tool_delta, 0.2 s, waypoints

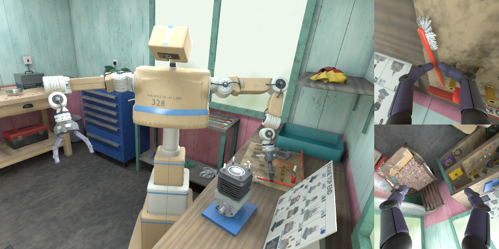R -448 473 800, 33 89 -31, 92 -22 33, 120, tips 0 -68 146, 0 68 147. L 478 645 945, 13 90 -42, 39 34 85, 8, tips 0 11 144, 0 -14 145. Base. Camera 1519, 2 36 93, 100 -6 0

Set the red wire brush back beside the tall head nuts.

R500500500t500500500i500500500 L501501501500500500504t500502500i500498500 B500500500
